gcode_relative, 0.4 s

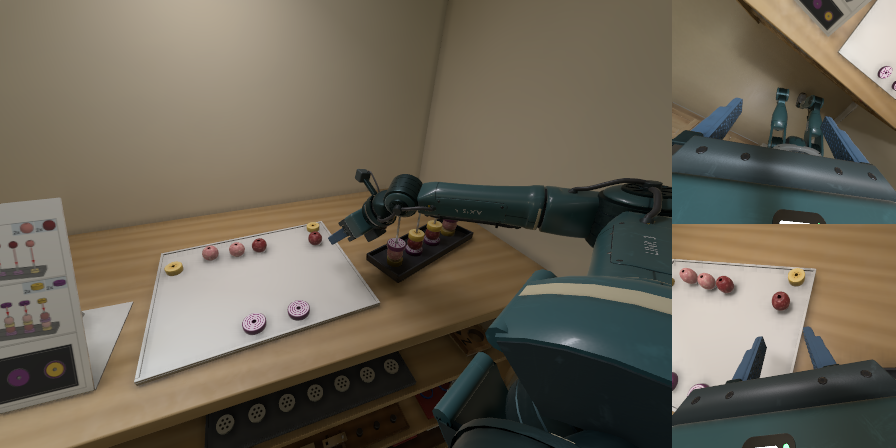R 510 -439 85, 70 6 -71, 9 -100 0, 53. L 375 181 323, 0 0 -100, 0 -100 0, 110. Base. Head -41 31. Camera 97 -59 448, 65 -56 -51, -66 -76 0

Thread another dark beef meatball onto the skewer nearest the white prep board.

T1 G91 G1 X78.2 Y7.1 Z-11.5 A0.1 B0.2 C0.6 S52.9
